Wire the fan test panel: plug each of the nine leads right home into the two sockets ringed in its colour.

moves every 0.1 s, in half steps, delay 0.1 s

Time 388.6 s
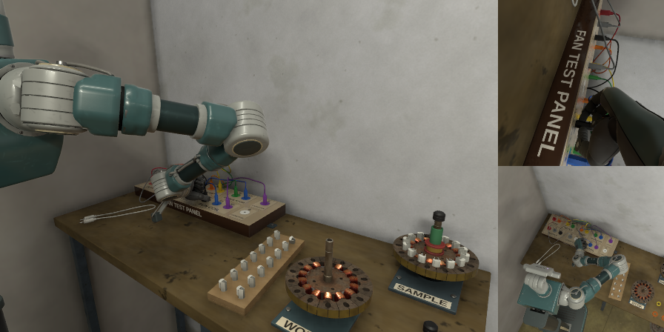C515 R461591498572554543455490589000t513536606i518556609m507545563r490543556l478542551e495521417

R496492496
Ri506475480
hold
hold
Rt506523484i505477482m500500501r500500501l500500501
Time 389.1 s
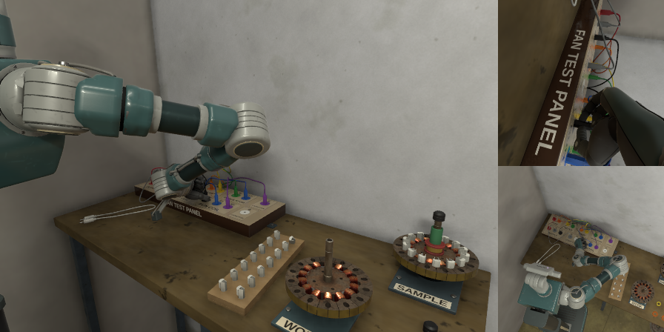C515 R461590498572554542455491589000t515536606i518556609m507545563r490543556l478542551e496521416

Rt505512494i503488491m500499505r500498503l500500503
Rt503499499i500503497m500499509r500498505l501498506
R496498498t502493500i499508499m500499509r500498508l501498507
Rt502492500i499509499r500499507l500499503
R496498500i499507500r500500505l500500502
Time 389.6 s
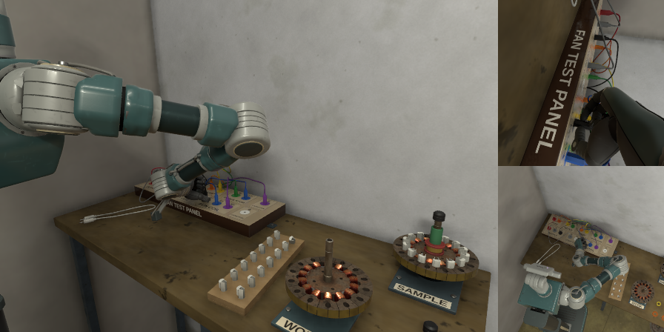C515 R461590497573554542455491589008t517530606i518563608m507544573r490540564l478540558e496521416

Rt500498500i500502500m499500502r500500504l500500501
hold
Rm500500501
Ri500499500l501499501
R491498495
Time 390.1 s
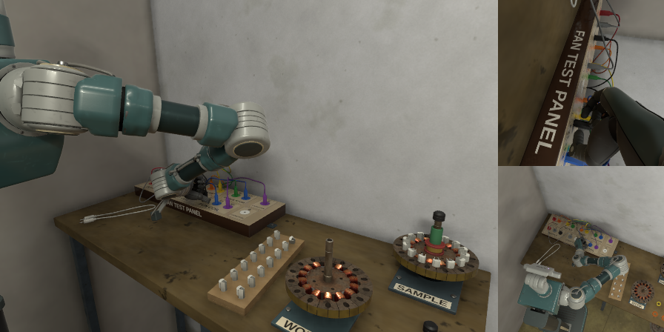C515 R461590497572554542455491589011t517528606i518566608m506543574r490540567l478540559e496521416

R479494490
R471482487498500502500r500500499
R471466487498500504500
R477444487495498508500e511464495
R485428490493498511500r500500499e518450486
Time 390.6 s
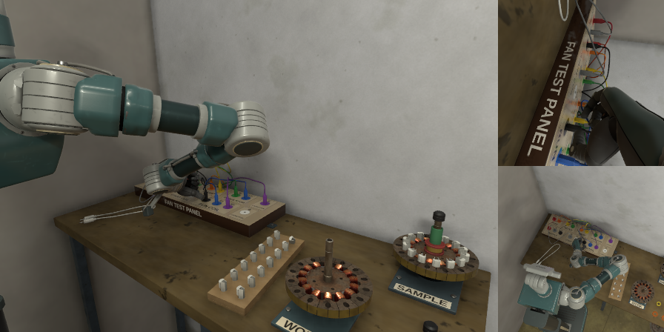C515 R455583494570557542454492589011t517529606i518565608m506543574r490540567l479539559e496518417

R491426495495500511500e518448484
R492444497495500509500
R494466499
R496486500498500502500
hold
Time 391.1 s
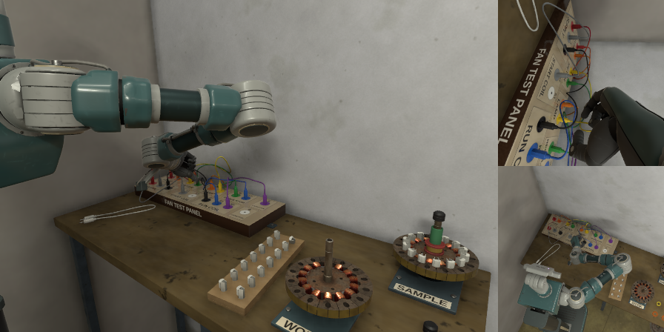C515 R453571494566564540455492589011t517529606i518565608m506543574r490540566l479539559e499509414

hold
hold
R488498497498500504500t499494501i499506500
R478498498495498509500t499489501i499511500
R464496496492498515500t498485505i498516505
R453498493488498521500t497485510i498514510
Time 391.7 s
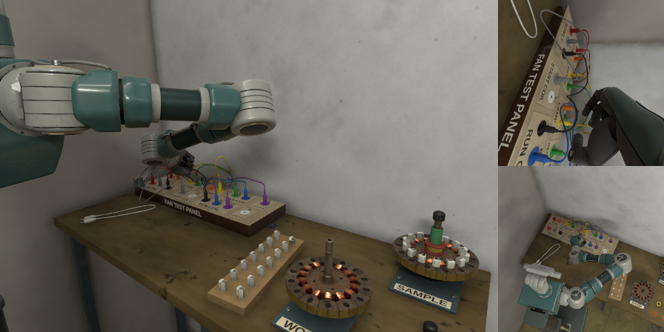C515 R450571493561569538454492589026t516518608i516576609m506543574r490540566l479539559e498509415

R440500493483498526500t498490509i499509509
R434500493481498530500t498495506e489488523
R430500492481498530500i500501501
R431500490480498532500t500499500
R431502490480498532500t502500500
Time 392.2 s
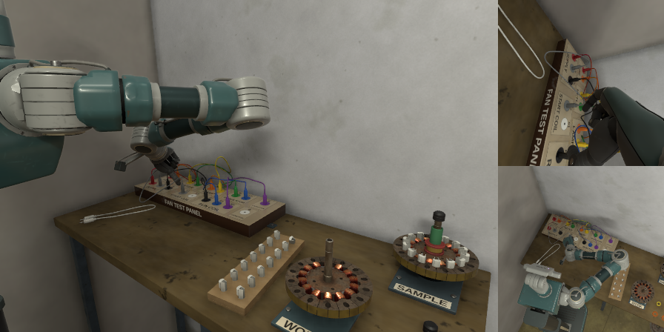C515 R432572491539589526454494589041t514508618i515585618m506543574r490540566l479539559e496507421

R431506490480498532500
R428512492480496532500t501500500e486510521
R426516492481496530500e485512523
R424522491481498530500e481518526
R423526489480498532500
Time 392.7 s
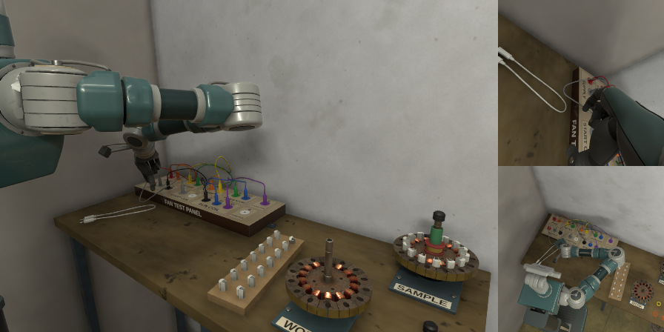C515 R412575488511599509454497588041t515508617i515585618m506543574r490540566l479539559e491510428

R423530489482498532500
R421532489482498532500
R421532489480498532500
R421534489481498530500
R421534489481498530500
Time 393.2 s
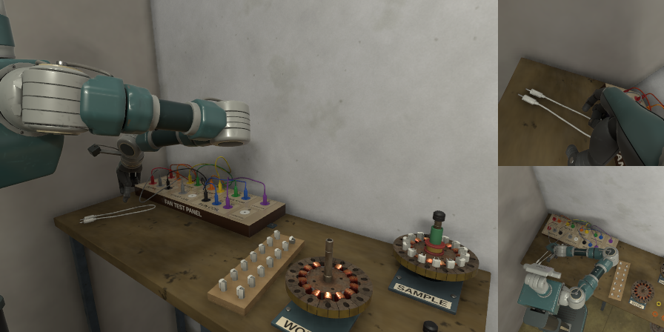C515 R390584485481598491453499588041t515508617i515585618m506543574r490540566l479539559e484522433

R421534489482498532500e468542517
R431532490483498528500e470536515
R443532492485498524500e475534509
R462530494490498519500
R482528496493500511500
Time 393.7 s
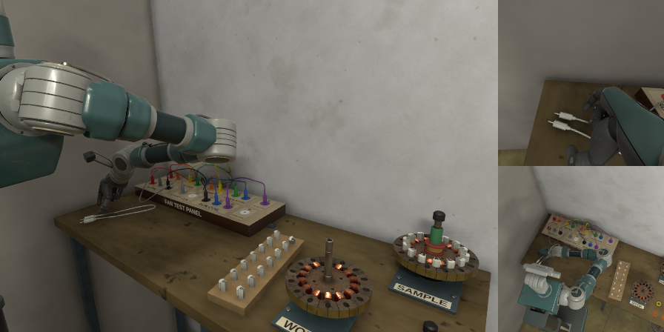C515 R373592483459588477451500587041t515508617i515585618m506543574r490540566l479539559e477532437

R496516498497500506500
R498506500500500502500
R498500500
hold
hold
hold
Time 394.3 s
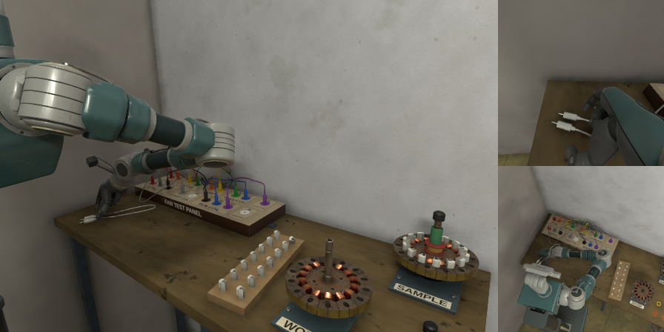C515 R372594483457587476451500587041t515508617i515585618m506543574r490540566l479539559e477533436

R498500498
R498502498
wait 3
R493500489494498497500
R490500481490496497500
R487498472485494494500
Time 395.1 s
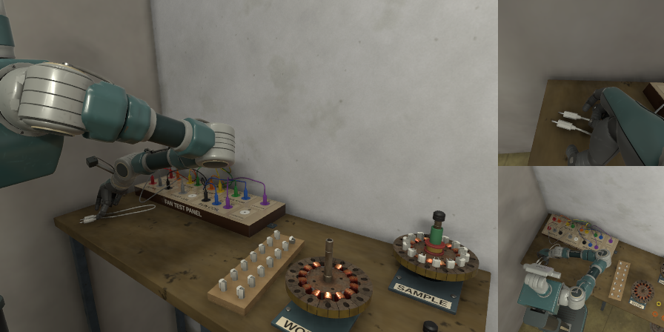C515 R372594481458586473450503587041t515508617i515585618m506543574r490540566l479539559e476532437

R488500466483494492500
R487504472485494492500
R492512481491496495500
R497516490494498497500
R499516494
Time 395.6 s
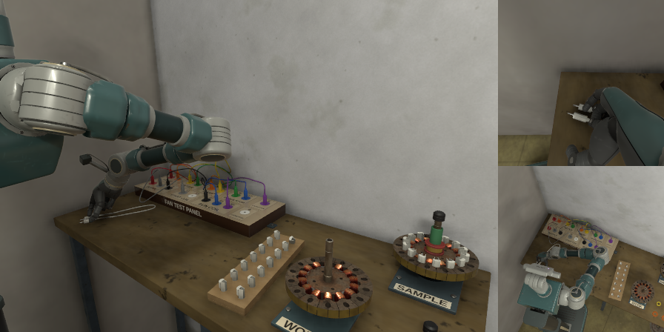C515 R370596475463584461447515583041t515508617i515585618m506543574r490540566l479539559e474531440

R491512505
R484506518
R479504528
R476502534
R476502532i499502501e473494523
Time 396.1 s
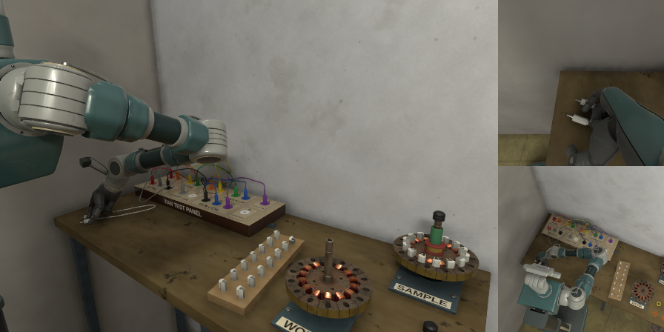C515 R367598478463584461447516583040t515508617i515584618m506543574r490540566l479539559e469532444

R481502528i499503501
R488502517i499504501
hold
Ri499504500
Ri499503500
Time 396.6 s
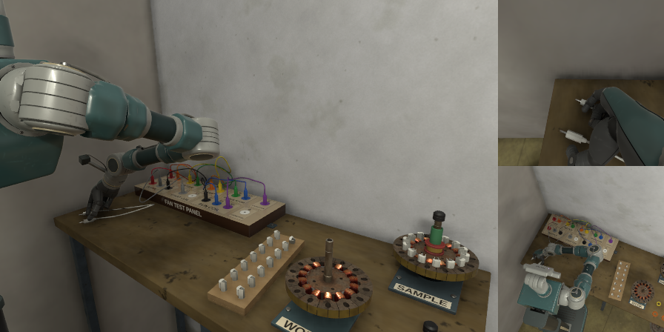C515 R364598483463584461447515583041t515508617i515585619m506543574r490540566l479539559e466531446

hold
hold
R498504496502502500500t500502497i500499496
R499504494504502502500t501508489i501493489
R499502490506502505500t501512490i501489490
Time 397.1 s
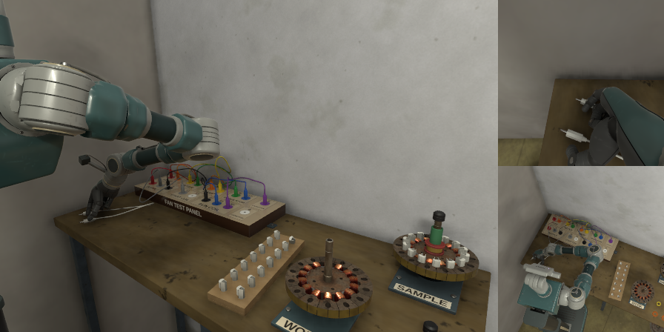C515 R364598483462585462447514584039t515510616i515584616m506543574r490540566l479539559e467532445

R499500488509502505500t501511493i501489494
R500500486511502505500t501509497i501490498
R500498486511500507500t501508499i501494499
R501498488509500507500i501495500
R499500492506502505500t500500499i501495498m500500499r500500499l500500499
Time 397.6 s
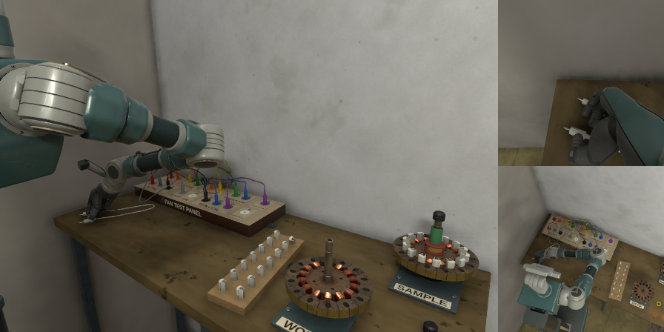C515 R365598481457585470447504585016t517525606i517569608m506543574r490540566l479539559e471536440

R499500494504502502500t499494500i500498500m499500500l500500501
R496500496t500499500
R498504498502500500500t501503501l500500501
R498506498t501504500
R498510498t500505498i501494498m501500499l500500499
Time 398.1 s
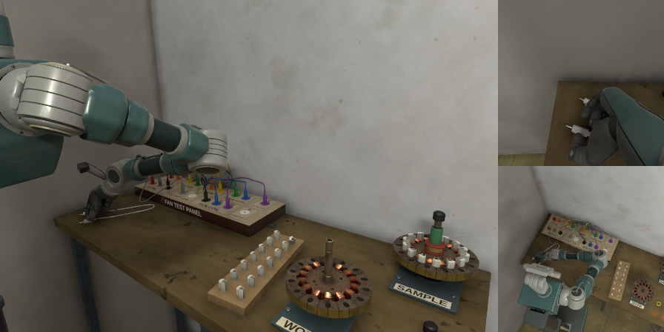C515 R365599480456585473448500586014t517526607i517566608m506543574r490540566l479539560e472538438

R498512500t500512495i502487494m501500497r500501498l501500497
R498514500t500502500i500498500m501500500r500501500l501500500
R496514500t500497502i499506502m500500501r500500501l500500501
R496514498
R496512498i499504501
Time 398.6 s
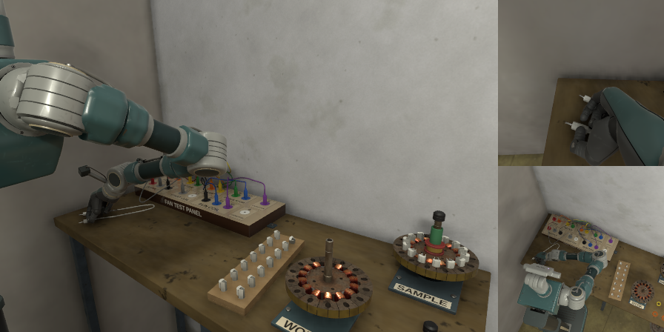C515 R365602480456585473448500586009t518530606i518564607m507543574r490540566l479539560e471539438

R498506500
hold
hold
hold
R498504498
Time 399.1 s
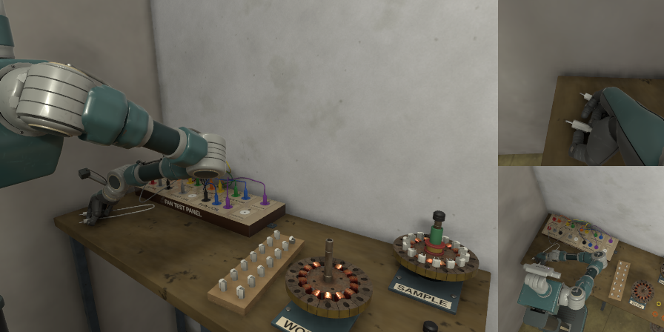C515 R365603480455585473448500586012t518528606i517566607m506543574r490540566l478539560e471540438

R498508498
Ri500500501
hold
hold
Rt499500501
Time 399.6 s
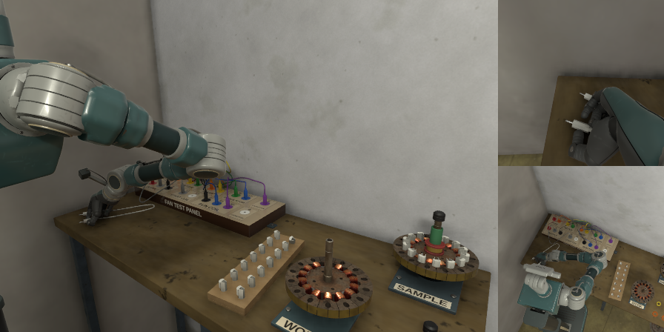C515 R365603480455585473448500586012t518528606i518566607m506543574r490540566l478539560e471540438

Rt499505500i500496500
R500508498i500495500
hold
Ri500496500
Ri500496501
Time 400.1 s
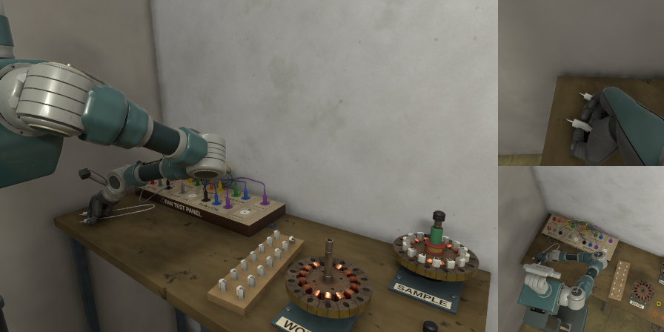C515 R365603480455585473448500586006t518532606i518561607m506543574r490540566l478539560e471540438

Rt499497501i500496501
Ri500496501
Rt499497500i500495500
hold
R500508496t499500500i500499500
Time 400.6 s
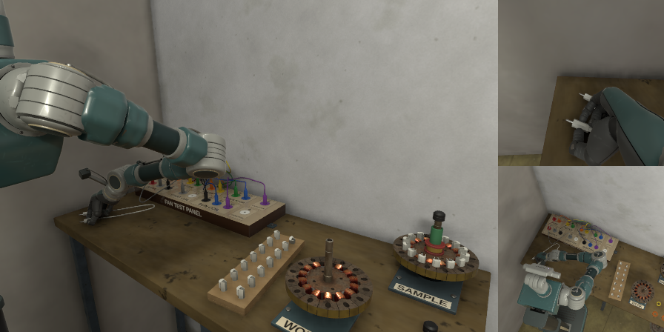C515 R365603480455585473448500586005t518530606i519556608m506543574r490540566l478539560e471540438

Rt499503500i500499499m500500499r500500499l501500499
R500504496t500504499i501497498m500500497r500500497l501500497
R500496498
R498488498t500503499m500500497r500500497l501500497
R496482500i500497499m500500497r500500497l501500497e503484506
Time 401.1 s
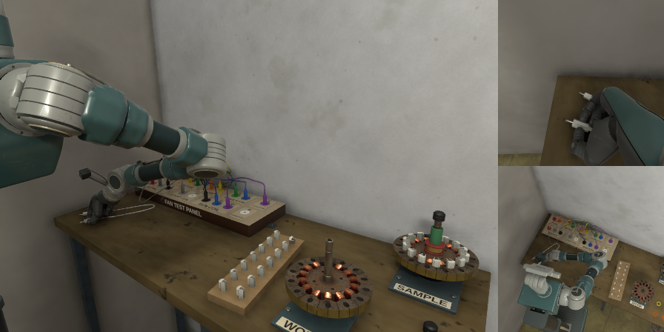C515 R365602480456585473448500586002t518533606i519556607m506543571r490540563l479539557e471539438

R498480500t499501500m500500497r500500497
R496476498i500497499r500501498l500501499
R498476498
R498476500
R498482500
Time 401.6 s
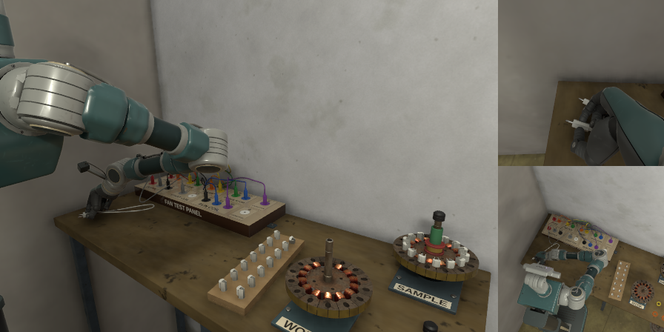C515 R365596480456585473448500586002t518533606i518557608m507543568r490541560l479540555e472536439

R496490500
hold
hold
hold
R500482498t501503498i501495498
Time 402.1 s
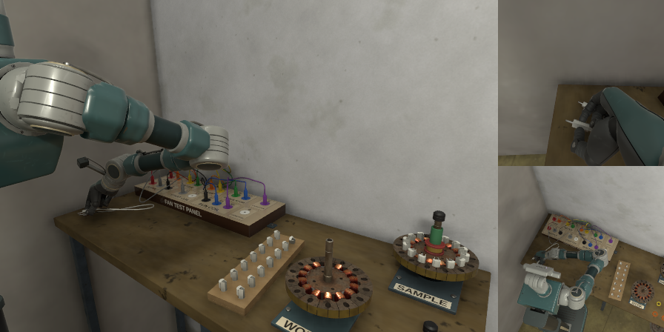C515 R365594480456585473448500586002t518533606i518557608m507543568r490541560l479540555e472535439

R502464500502500498500i501495497m500501498r499501498l500501498
R515454506507496491500t500504498i501493497m500500497
R529454511512494483500m500500497r500501497
R542460517519492478500t500504498m500500497l500501498
R552468518521490476500m500501498r500501498
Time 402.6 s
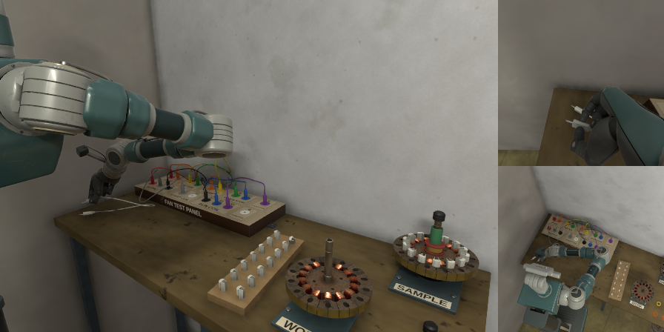C515 R372584482466592479445498583001t518534606i518556609m507544564r490542558l478541552e477525440

R556472518523490474500e524442499
R556474518525492473500m500501499r499501499e523444497
R556474520525492473500e523452491
R556472520525490475500e522458486
R556472518525490475500e524460483
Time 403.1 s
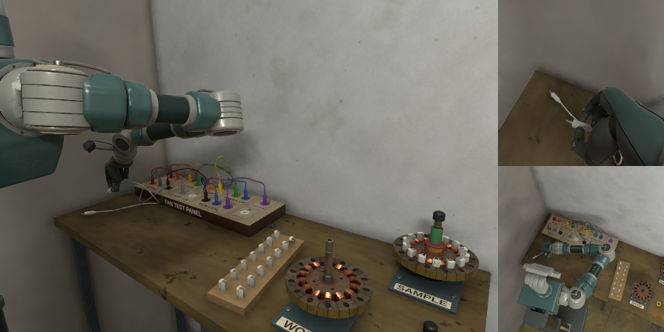C515 R389577488490599499437494578002t518534606i518556609m507545563r489543556l478542551e483512438

R556474518527492475500e522466480
R556474520527492477500e525466477
R556472520527492477500
R556474520527494475500
R556478518527494475500
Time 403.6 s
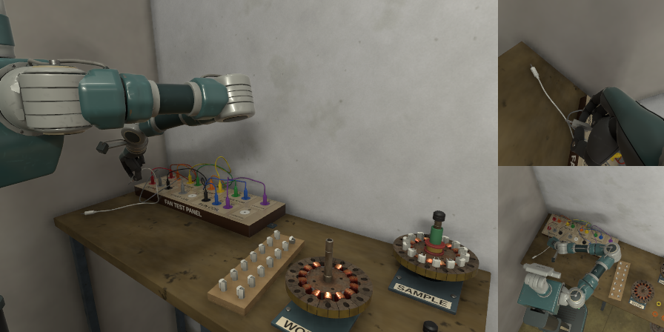C515 R406570495511596524430491571002t518534606i518556609m507545563r489543556l478542551e489504432

R558482521527492477500
R560486521527492475500
R562490521527494475500
R562494521527494475500
R562498521525492475500
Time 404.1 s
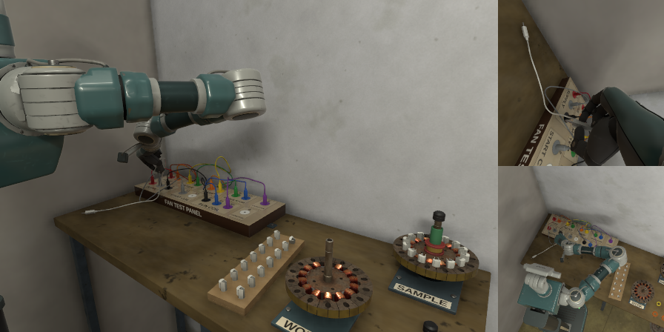C515 R423566501530583548424491564002t518534606i518556609m507545563r489543556l478542551e495503422

R562500521525492475500e518504466
R562500521527492475500
R560502521527492475500
R556512518525492477500
R549526516524492481500
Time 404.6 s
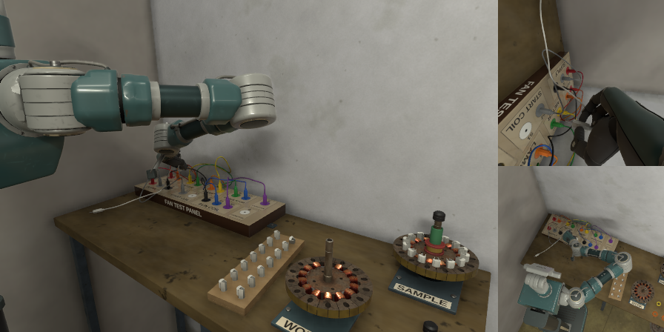C515 R441566508542561567417495556002t518534606i518556609m507545563r489543556l478542551e500507413

R531542510518494486500
R514552504511496489500i501493496
R502548502507498493500
R496538500504500496500
R496520500
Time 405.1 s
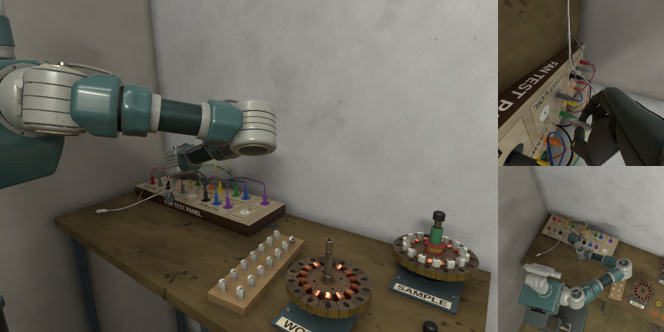C515 R446577510545550574415497553002t518534606i518556608m507545563r489543556l478542551e499520409

R498508498
hold
hold
R496510500e498502504
R496524502498500502500
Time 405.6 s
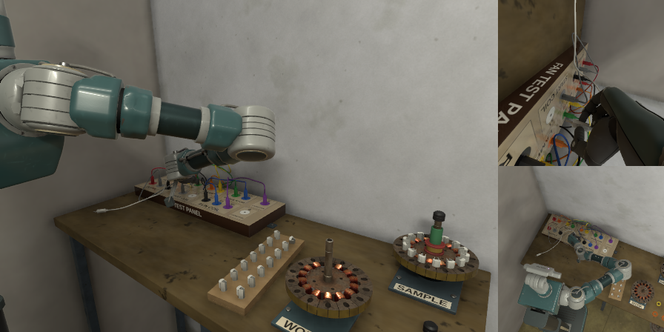C515 R446579509545549574415497553002t518534606i518556608m507545563r489543556l478542551e499521409

R496528502496500502500
R498524500
R496516498
R496512498
R498512500
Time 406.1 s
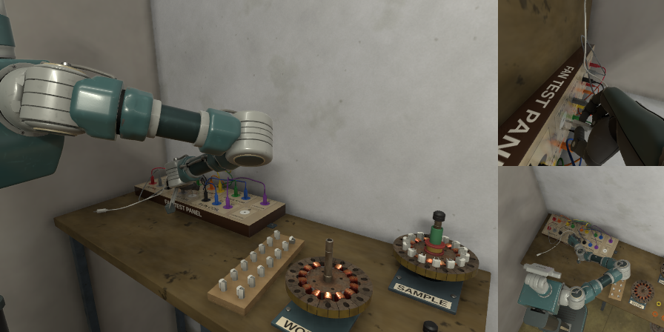C515 R446585510545551573415497553002t518534606i518556608m507545563r489543556l478542551e498524409

R498514500
hold
hold
Rt501505497i502492495
Rt501506497i502491495
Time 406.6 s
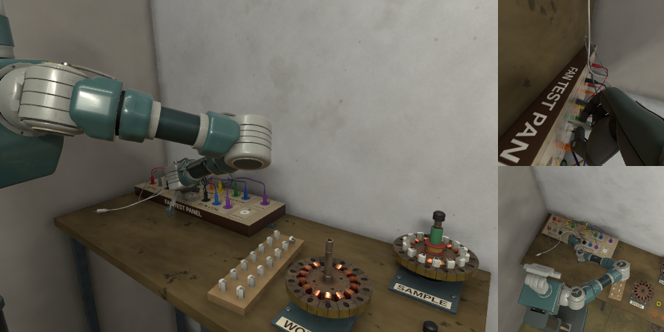C515 R446587510545551573416497553002t518534606i519556608m507545563r489543556l478542551e497526409

R498504498t501509495i502488493m500500501
R500506498t502517491i503482488r500500501
R502512496t503523485i504476481
R505516494i502476480r500501500
R503518494t506524484i505475479
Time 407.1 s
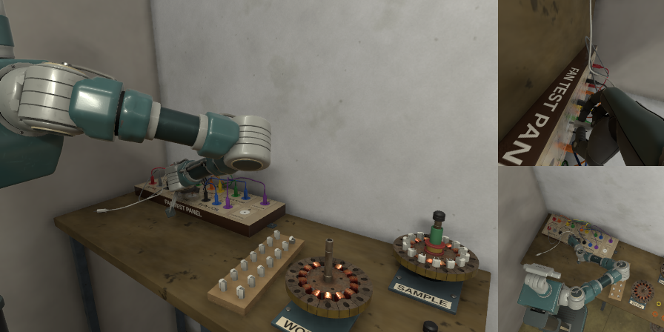C515 R446588510544551574415497553001t516535606i519556608m507545563r490543557l478542551e497527409

R503518494i506475480m500500499
R503522494r500500499
R503524494
R503524494
hold
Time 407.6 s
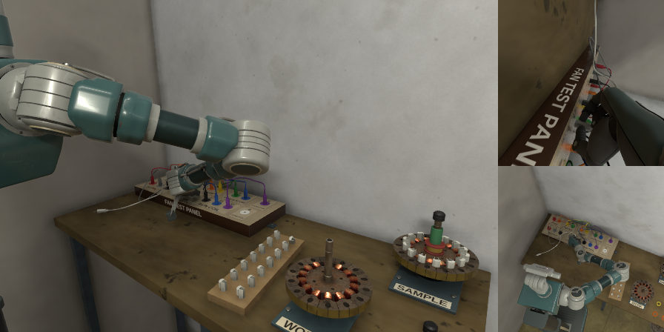C515 R446590509544550574415496553000t516535606i518556609m507545563r490543556l478542551e497529408

hold
R500514496
R500508496
R498500496
R498496498498502500500
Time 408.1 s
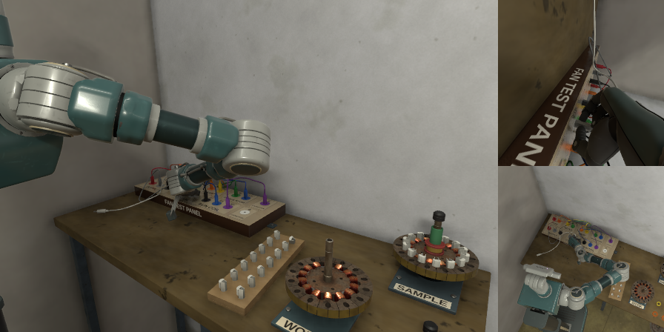C515 R446590509544551573416497553000t517535606i518556609m507545563r490543556l478542551e497528408

hold
Rt504524484
hold
hold
hold
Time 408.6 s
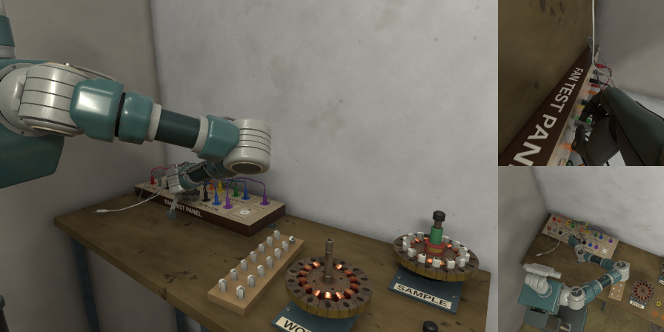C515 R446590509545552573416497554000t517535606i518556609m507545563r490543556l478542551e497528408

hold
hold
hold
hold
hold
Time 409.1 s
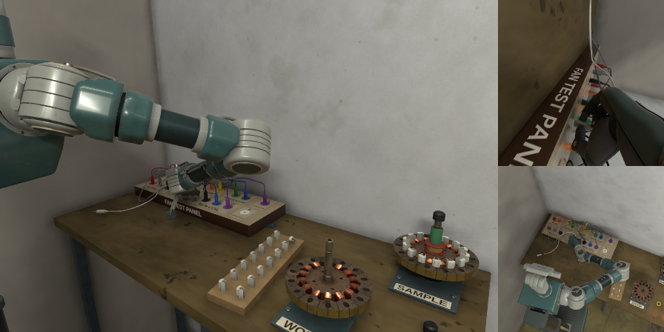C515 R446590509545552573416497554000t517535606i518556609m507545563r490543556l478542551e497528408

hold
hold
hold
hold
hold
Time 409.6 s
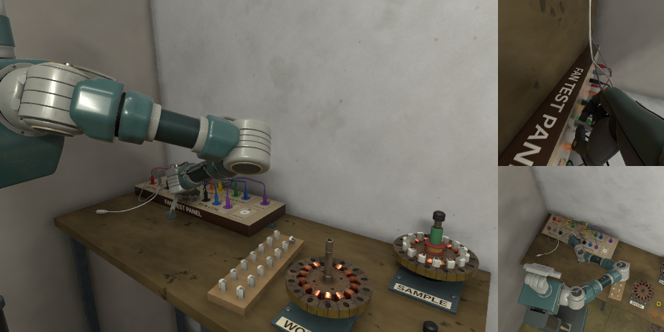C515 R446590509545552573416497554000t517535606i518556609m507545563r490543556l478542551e497528408

hold
hold
hold
Rt502519488i504480486
Rt501507496i502492496
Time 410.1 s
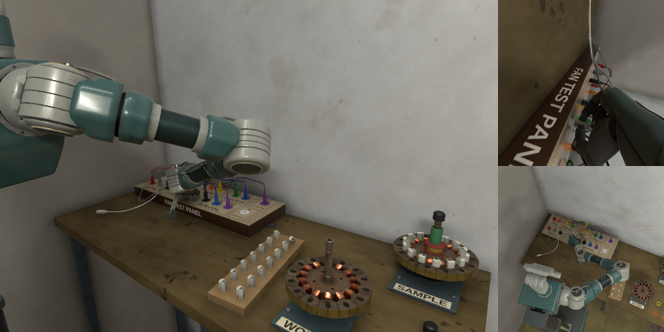C515 R446590509545552573416497554000t517535606i518556609m507545563r490543556l478542551e497528408

Rt500499500i500501500
R498500498
Rt500498500i499501500
Rt500497500i499501499
Rt500494501i499506499m500499502r500499501l500499501
Rt500493501i499510498m500499506r500500503l500500503
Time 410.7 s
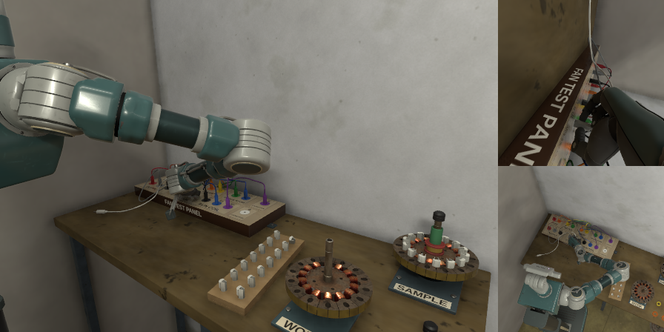C515 R446590509545552573416497554005t517532606i518559609m507545563r490543556l478542551e497528408

Rt500496500i499508499m500498507r500498506l501498505
Rt501499499i500503499m500499507r500499503l500499503
Ri500499500m500500506r500497504l501498504
Rr500499505
R494498497t500501500l501499503
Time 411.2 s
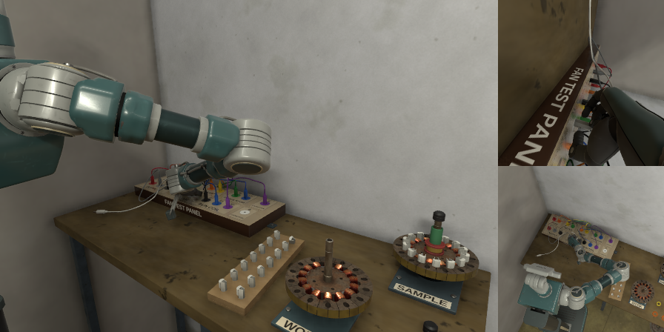C515 R447590509545552573416497554013t517527606i517567608m507543572r490540562l478539557e497528408

R489494487r500500502e502494498
R484490478r500500501l500500502e505492494
R483472474498500502500l500500501e511478491
R483454476493500505500e515460496
R488432483489500507500e518434502
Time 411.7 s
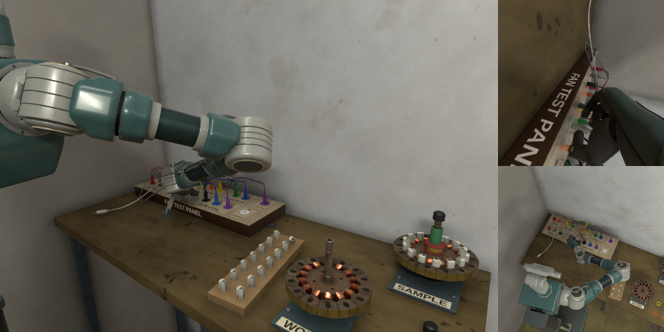C515 R444586505544553572416497554012t517528606i517566608m507544574r490540566l478539560e499523407

R491422489487500507500
R493434493489500505500
R494458495491500505500
R490480497491504507500
R480492500491508511500
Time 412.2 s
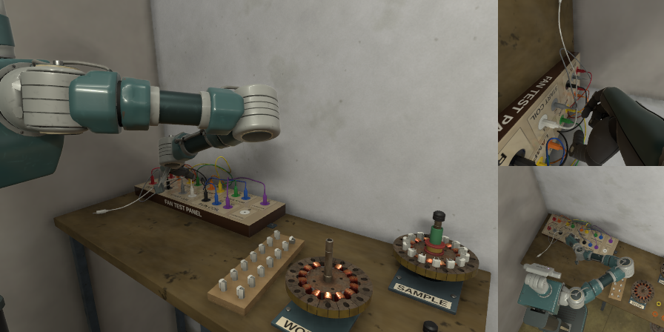C515 R442571502541562567416497554012t517528606i517566608m507544574r490540566l478539560e501509409

R468498498488512517500
R460500498485516523500
R456500497483520528500
R452498497482520530500
R452500497483518528500
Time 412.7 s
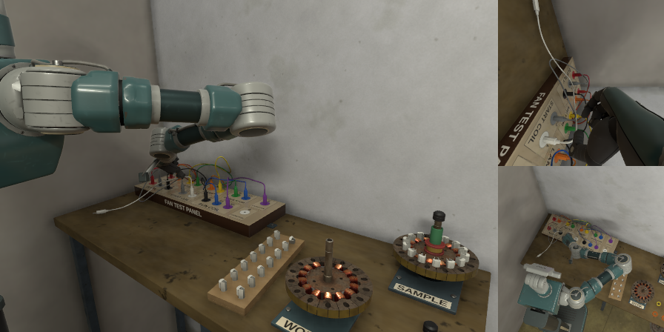C515 R433571501535578552426488566012t517528606i517566608m507544574r490540566l478539560e498511416

R450500496485518528500e485508528
R448498496484518530500
R446500496484518530500
R444502496483520528500
R442504495483520528500
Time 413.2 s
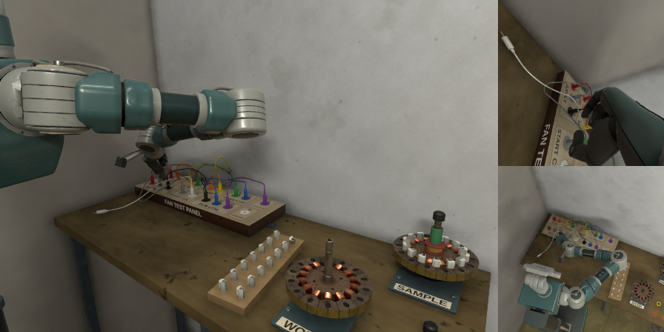C515 R419572500518592535443481580012t517528606i517566608m507544574r490540566l478539560e493515424

R440508495485518528500
R442514495485518528500
R442520493482518530500e473534521
R442526493482518530500e474538517
R442530495485520528500e472548513
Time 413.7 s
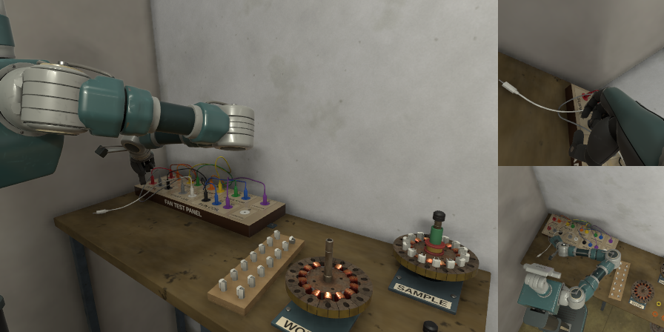C515 R403576498497598518463482591012t517528606i517566608m507544574r490540566l478539560e486524430

R442534495485520528500
R440532495484518530500
R440534493482518530500
R442534493483518528500
R442534493485518528500
